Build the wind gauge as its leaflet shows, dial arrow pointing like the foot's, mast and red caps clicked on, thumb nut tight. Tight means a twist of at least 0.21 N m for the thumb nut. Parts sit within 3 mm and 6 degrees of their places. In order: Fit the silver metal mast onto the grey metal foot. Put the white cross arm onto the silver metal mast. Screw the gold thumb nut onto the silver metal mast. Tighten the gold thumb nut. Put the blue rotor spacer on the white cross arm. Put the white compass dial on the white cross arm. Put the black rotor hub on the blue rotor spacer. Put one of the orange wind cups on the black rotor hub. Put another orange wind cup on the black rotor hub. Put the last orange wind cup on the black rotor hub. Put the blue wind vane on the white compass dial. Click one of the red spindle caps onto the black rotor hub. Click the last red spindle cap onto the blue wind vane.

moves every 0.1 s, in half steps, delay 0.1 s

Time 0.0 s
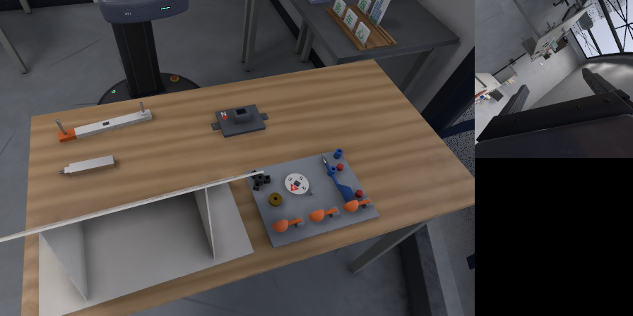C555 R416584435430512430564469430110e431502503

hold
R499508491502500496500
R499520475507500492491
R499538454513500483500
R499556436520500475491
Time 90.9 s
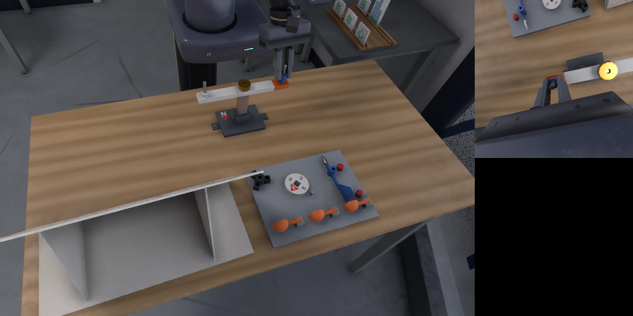C555 R538632405512595470407500463016e504503453

hold
hold
R500500500499500498511
hold
hold
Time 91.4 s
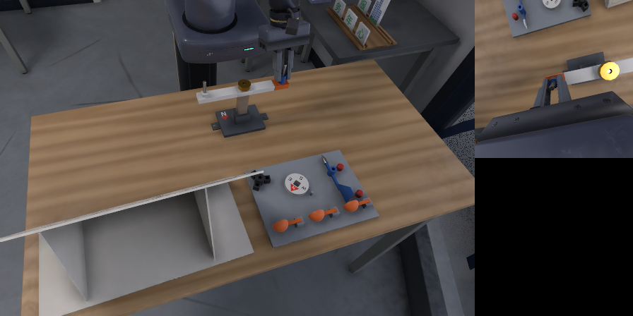C555 R539633405512594469407500463019e505503452

hold
hold
hold
R498484501500500500509
R497464499
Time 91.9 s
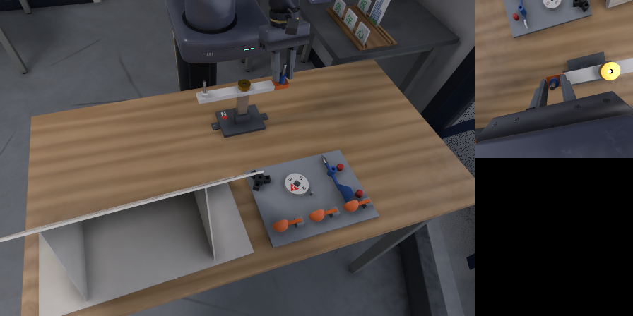C555 R539633405512594469407500463027e505503452

R498448485
R502446464500498500500
R509464432501496502500
R513488407501496502514
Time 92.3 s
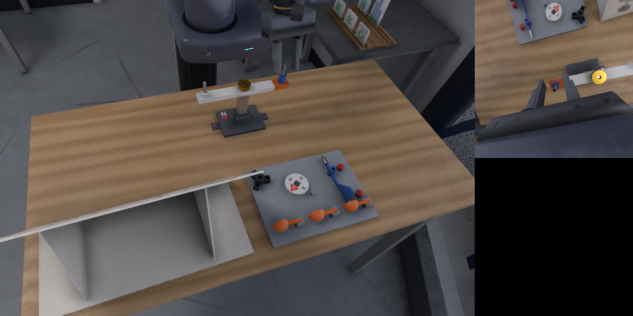C555 R539622400513594469407500462036e499501458

R516512396500496500500
R515530399500496500531
R514548401500496500500
R514560406499494498500
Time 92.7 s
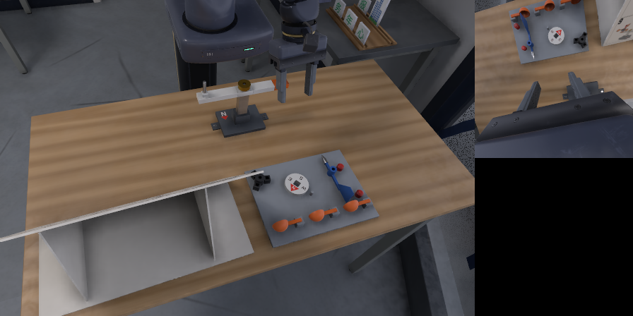C555 R543626378513595471409500459063e506505444

R513568411
R511574415498496501500
R511576420498496501500
R510574427
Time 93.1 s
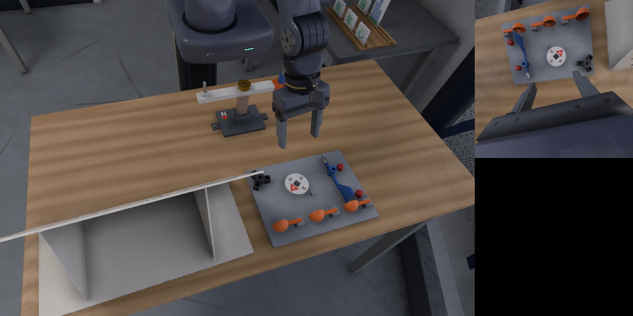C555 R546641359514595472410500456076e514517423

R507558445497498499500
R504542463
R502520483
hold
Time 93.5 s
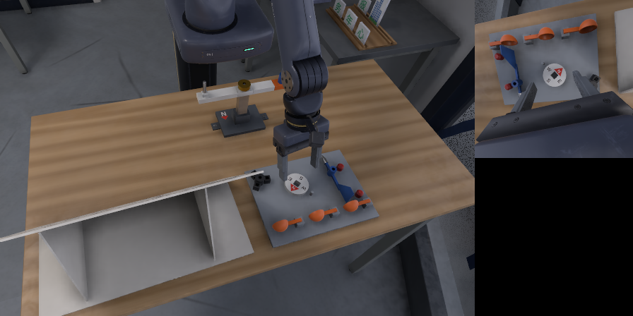C555 R548652348515595471411500455076e518528410

hold
hold
R501498502
R501500502
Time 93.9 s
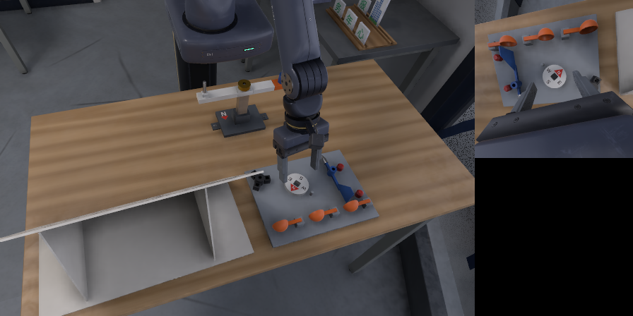C555 R548653348515595471411500455076e518529409

R500512500500498500500
R501526497
R502536496
R502540496500500500490
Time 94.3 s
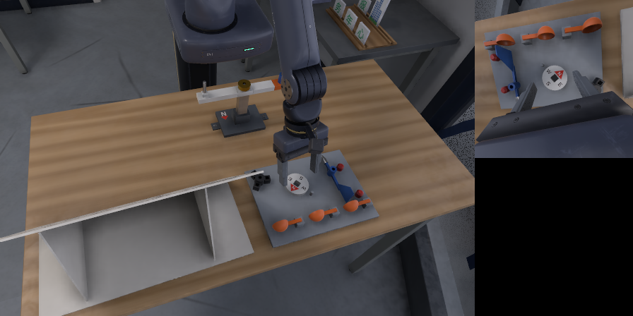C555 R549656347515595471411500454076e519531407

R502534496
R501524497
hold
R498502501
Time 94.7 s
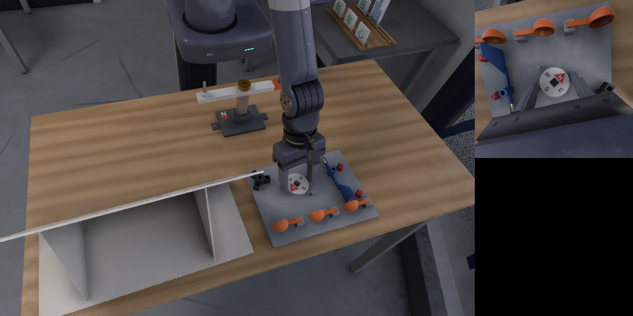C555 R549663346515595471411500454066e521537403

hold
R498498501500500500460
R498498501500500500460
R498498501500500500460
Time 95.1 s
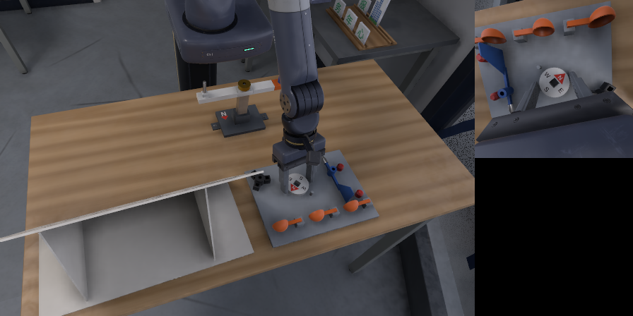C555 R549663346515595471411500454058e521537403

R498498501500500500490
R498498501500500500490
R498498501500500500490
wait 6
R498498504
hold
hold
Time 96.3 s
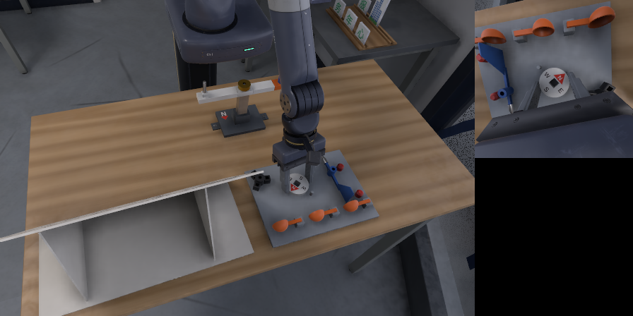C555 R549663346515595471411500454056e521537403

hold
R499482503
R496462505500498500500
R484440512500492500500
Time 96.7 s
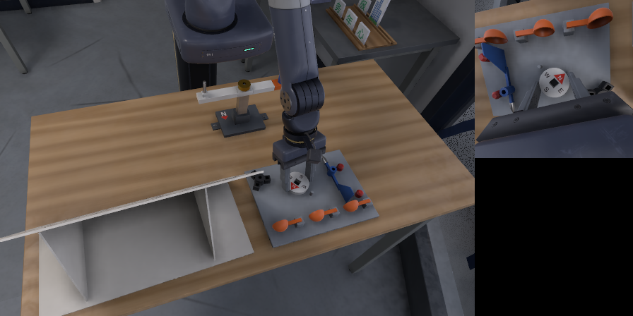C555 R549661347515595471411500454056e521536404

R467428524501486502500
R450426538503478501500
R434434550504470502500
R424444556504464502500
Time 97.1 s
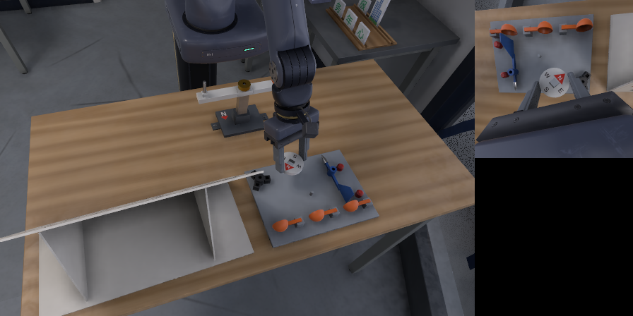C555 R541646353518595474418500443056e513525412

R421448560504462502500
R420450561503462501500
R420450561503460501500
R420452561503460501500
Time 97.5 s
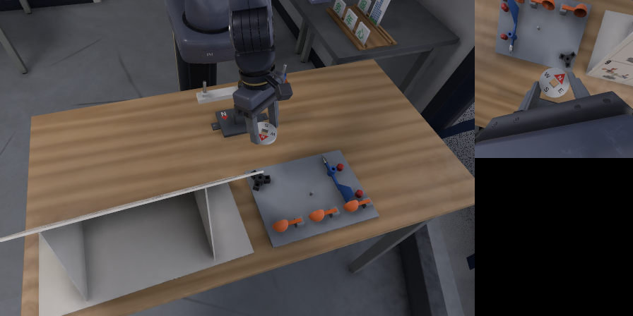C555 R525635365523595481437500422056e501513423

R418452562500462500500
R418452562500462500500
R420452561502462499500
R420454561501462497500
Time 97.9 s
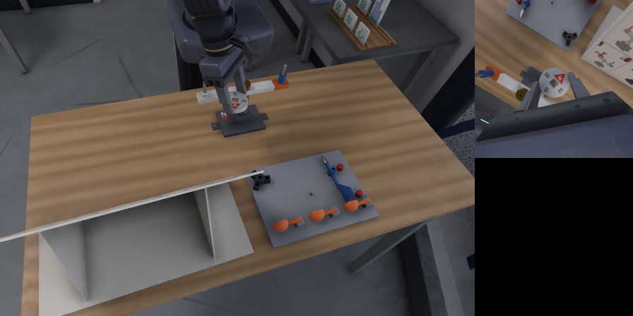C555 R508625378528595489462500408056e491506437

R425462558501464497500
R439480547499470498500
R458502531499478498500
R475514517
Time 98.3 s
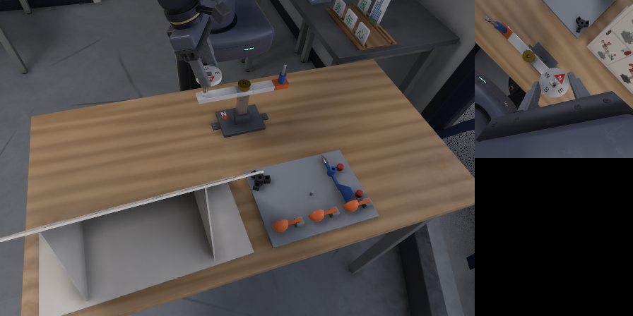C555 R494619389533594495485500401056e486503448

R490514506
R498508501
hold
R500500500
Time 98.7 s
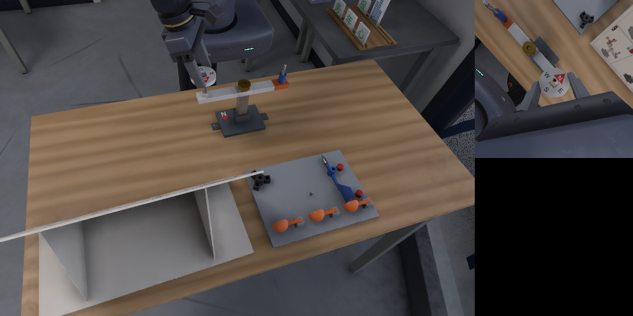C555 R492621390533594496488500401056e485503447

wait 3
R500500500
hold
hold
R500500500
hold
hold
R500500500
R502504499503498501500
R503508501
R503510501
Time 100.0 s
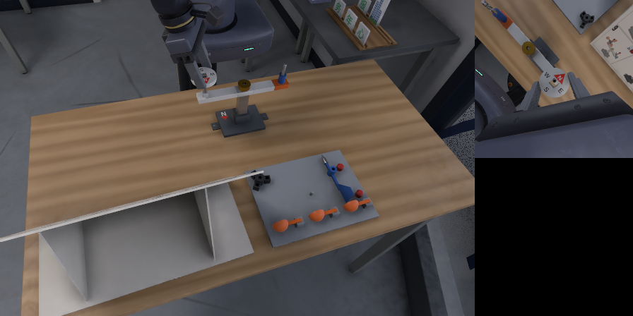C555 R492622390533594497488501401056e485503446

R500510500
R500510500
R498510501
R498510501
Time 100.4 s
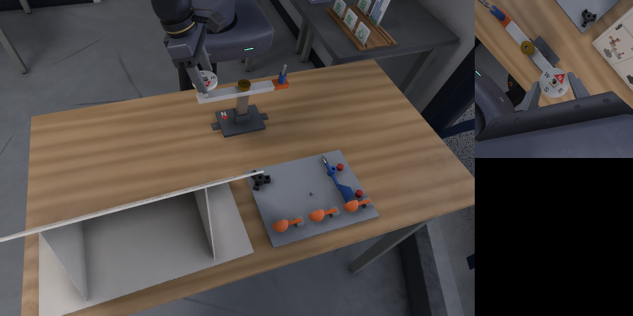C555 R493624390533594498488501401056e484504444

R500510500
R500510500
R500512500
R498512501
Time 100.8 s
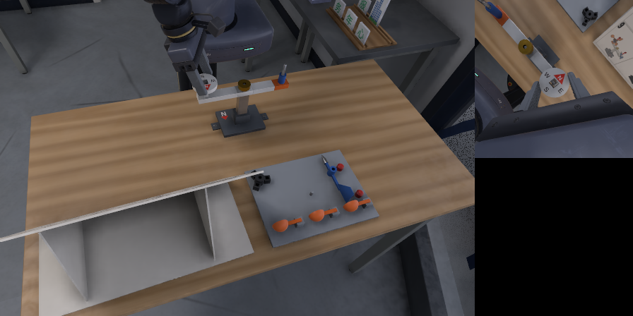C555 R493626390533594498488501401056e484505442

R499510503
R501510502
R500510500
R500510500
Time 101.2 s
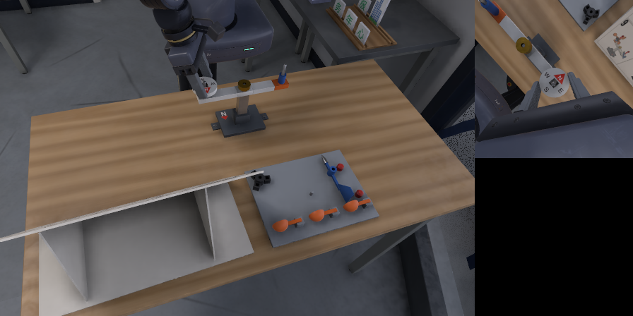C555 R493629390533594497488501401056e483506439

R498510501
R500510500
R500512500
R500512500
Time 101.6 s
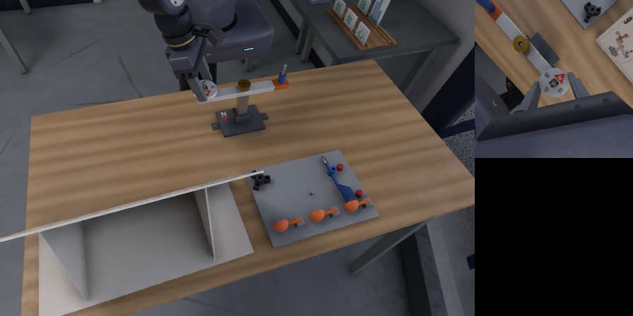C555 R493631390533594498488501401056e483506437

R498510501
R498510501
R500508500
hold
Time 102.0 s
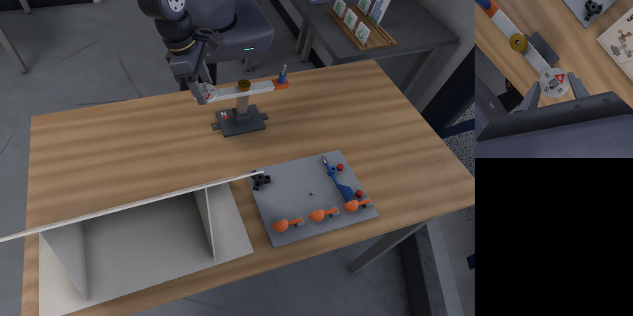C555 R493634390533594498488501401056e482507435

hold
R500500500
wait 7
R500500500500500500511
hold
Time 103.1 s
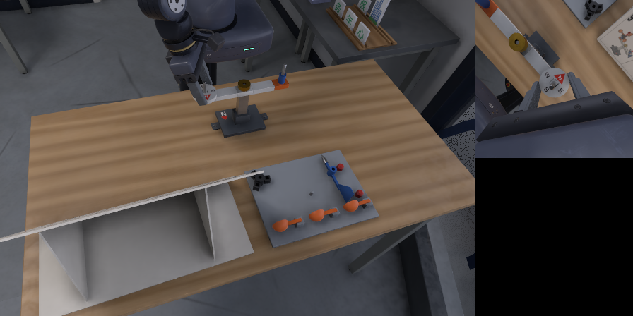C555 R493634390533594497488501401056e482507435

hold
hold
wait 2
R498486501500500500509
R497472499500502500500
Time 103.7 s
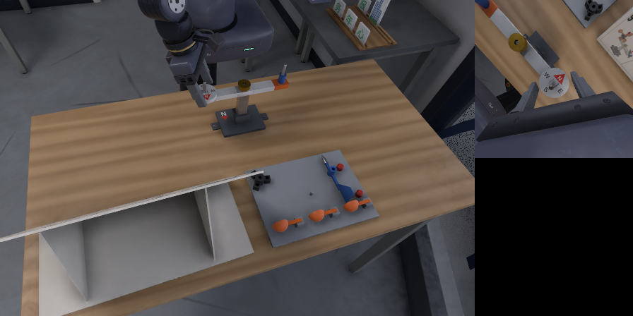C555 R493634390533594498488501401067e482507435

R501464490500508500500
R510466478501514502500
R526488462501522502500
R541518451499530503460
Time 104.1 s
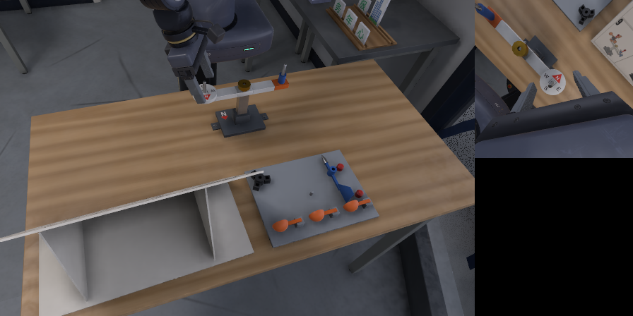C555 R493628387532595496483502401076e484505440

R548538444499534503460
R552546442499536503460
R552548442500536500468
R552548442500536500500
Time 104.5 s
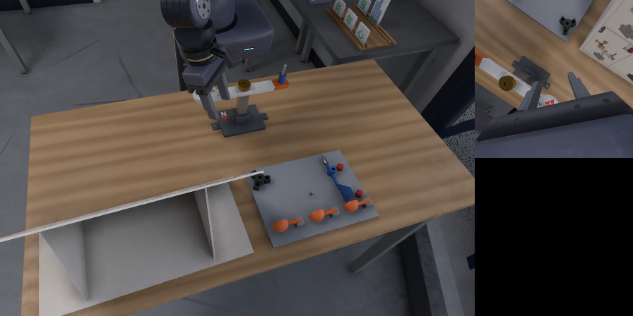C555 R503634376528595489460501408052e488509430

R549548441498536501500
R549548441497536499500
R548548444496536498500
R546544448496534498500
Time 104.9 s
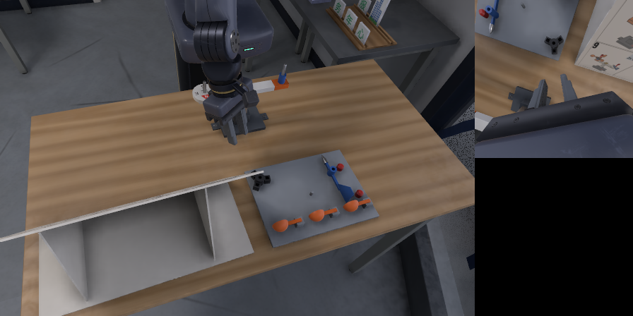C555 R514645363523596482437501422029e495517417

R535532461497526499500
R525522471497518499500
R511510487
hold
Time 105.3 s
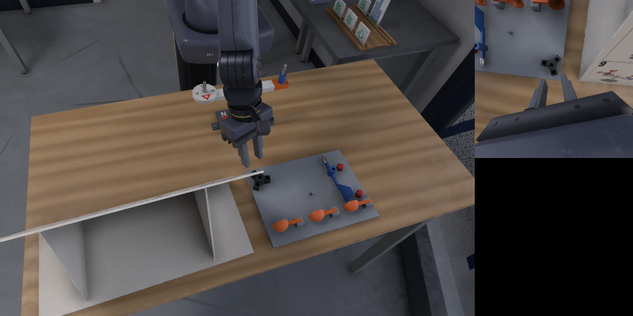C555 R522652354520595476423500436029e501524409

R498498501
hold
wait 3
R498498504
hold
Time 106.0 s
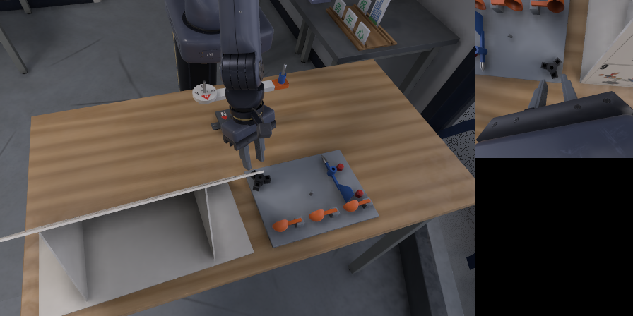C555 R522653354520595476422500437029e502524409

R498498501
hold
hold
R502512499
R502528496
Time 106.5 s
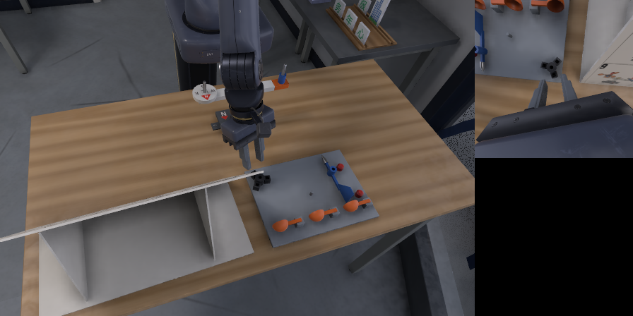C555 R522653354520595476422500437029e502524409

R504538495
R504538495499502498494
R502534496
R502526499
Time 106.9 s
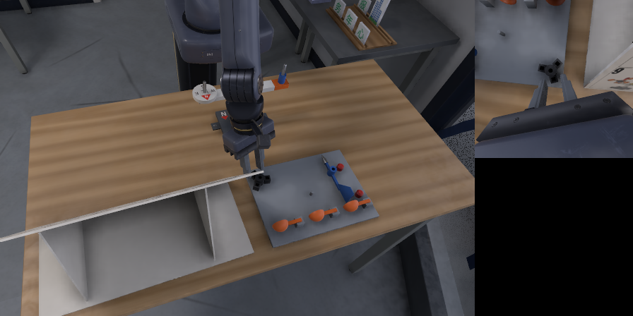C555 R523661352520595475422500437024e503529404

R502512499
hold
R498498501
R498498501500500500477
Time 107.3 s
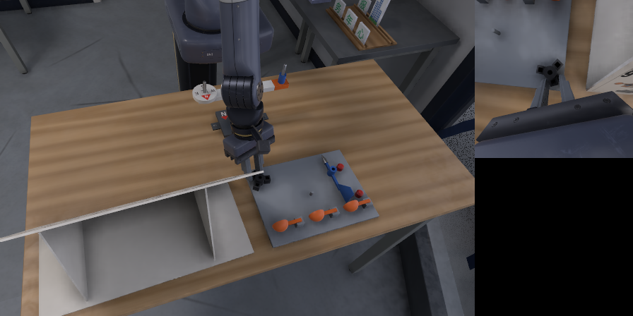C555 R524663352520595475422500437023e504532402

hold
hold
hold
hold
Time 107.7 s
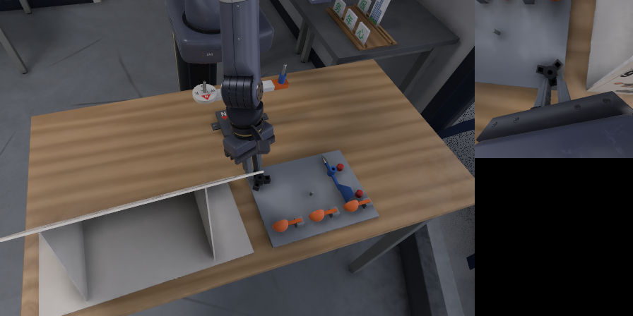C555 R524663352520595475422500437014e504532402

hold
R499482503
R500464507500498500500
R501442518500494500500
R505426532501488502500
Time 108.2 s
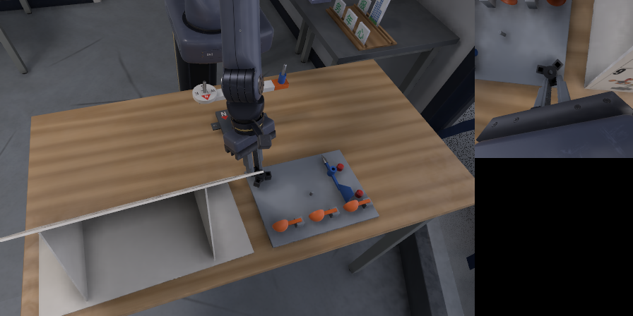C555 R524658353520595476423500437014e503529404

R510422550501482502500
R514424568503476501500
R515430581503470501500
R516434588501468502500
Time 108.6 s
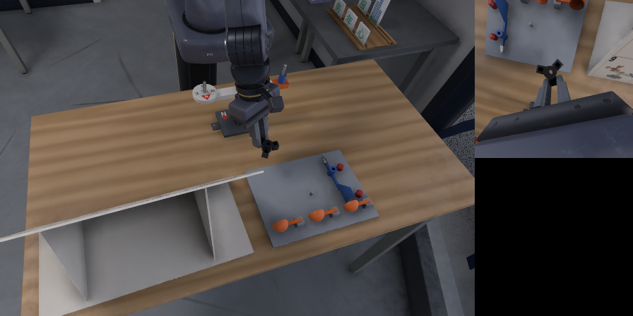C555 R526642365523595480433500426014e502517418

R517436589503468501500
R518436591502466499500
R517436592502466499500
R518438591502468499500
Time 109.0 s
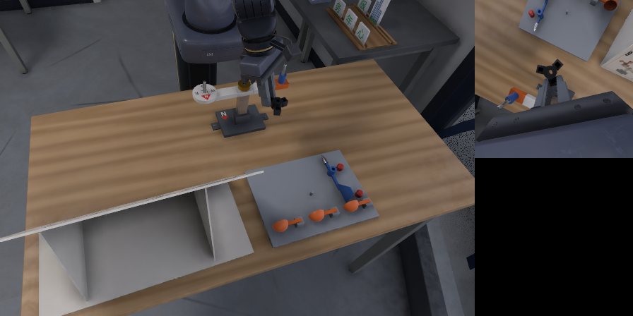C555 R529628384527595486453500412014e499506438

R517440589501468497500
R516448583501468497500
R513472566501474497500
R510496545502482499500
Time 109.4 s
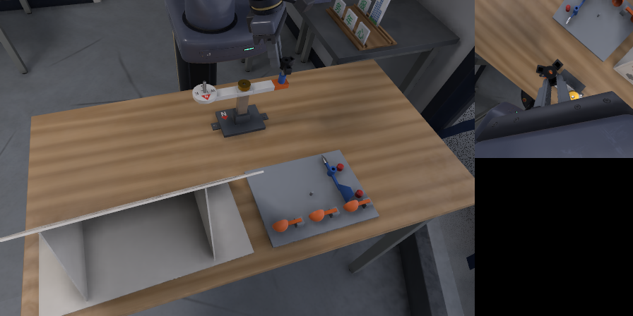C555 R533617402530595492474500403014e494501459

R506508522
R501510506
hold
hold
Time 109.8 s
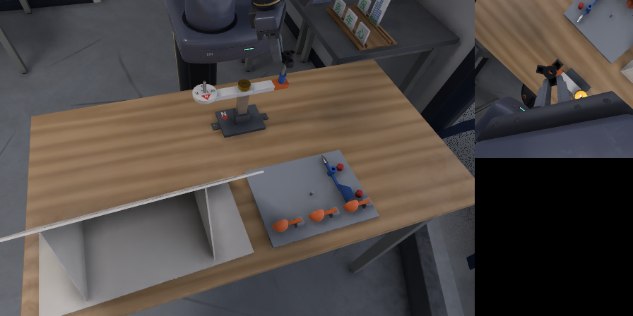C555 R534618407531595495480501402014e493501462

R498500501
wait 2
R500502500499498498500
R500506500
R498508501
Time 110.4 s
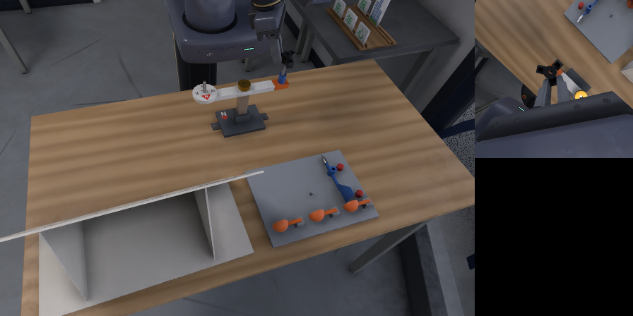C555 R534619407531595494480501402014e493501462

R498510501
R499510498
R499510498
R500510500
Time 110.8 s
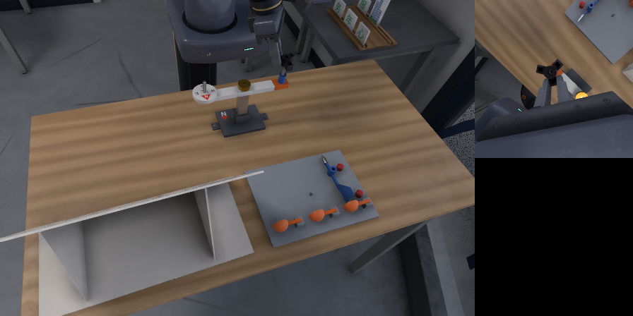C555 R534621407532595494480501402014e494501459

R498510501
R498510501
R500510500
R500510500
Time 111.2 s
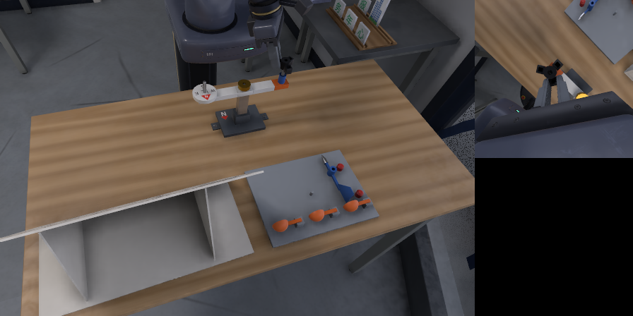C555 R534623407532595494481501402014e495501457

R498510501
R498510501
R500510500
R500510500
